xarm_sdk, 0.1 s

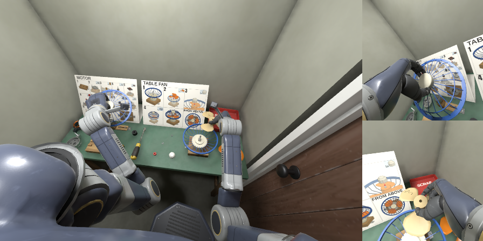R 589 -17 184, 29 49 -83, 86 -51 -1, 21, tips 15 22 124, 16 71 125, 6 45 62, -10 43 56, -22 42 51. L 437 499 290, 42 34 -84, -57 -62 -54, 37, tips 15 -20 124, 24 -73 125, 6 -72 126, -10 -43 56, -22 -42 51. Base. Camera 106 24 741, 60 18 -78, 29 -96 0
right.set_servo_cartesian([588.8, -16.7, 183.9, -179.6, -34.4, 58.9])
right.set_gripper_position(189)
right.move_thumb(15.1, 21.7, 124.3)
right.move_index(15.6, 71.0, 125.3)
right.move_middle(6.1, 45.2, 62.5)
right.move_ring(-10.1, 42.5, 55.8)
right.move_little(-22.1, 42.2, 50.7)
left.set_servo_cartesian([437.3, 498.9, 290.3, -147.2, -3.8, -45.2])
left.set_gripper_position(332)
left.move_thumb(15.2, -20.0, 124.2)
left.move_index(24.1, -73.3, 125.3)
left.move_middle(6.1, -71.6, 125.6)
left.move_ring(-10.3, -42.7, 56.0)
left.move_little(-22.0, -42.0, 50.7)
base.move(0.0, 0.0, 0.0)

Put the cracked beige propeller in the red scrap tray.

right.set_servo_cartesian([632.0, -39.9, 183.1, -179.6, -34.3, 56.4])
right.set_gripper_position(53)
right.move_thumb(17.0, 40.6, 120.1)
right.move_index(17.8, 52.2, 120.4)
right.move_middle(6.1, 45.2, 62.4)
right.move_ring(-10.2, 42.7, 55.6)
right.move_little(-21.7, 42.2, 50.6)
left.set_servo_cartesian([436.8, 498.8, 290.8, -147.2, -3.8, -45.2])
left.set_gripper_position(198)
left.move_thumb(20.7, -63.1, 107.2)
left.move_index(21.1, -50.0, 117.9)
left.move_middle(5.7, -51.0, 116.9)
left.move_ring(-10.4, -43.0, 55.9)
left.move_little(-21.5, -41.6, 50.9)
base.move(-0.1, 0.0, 0.0)
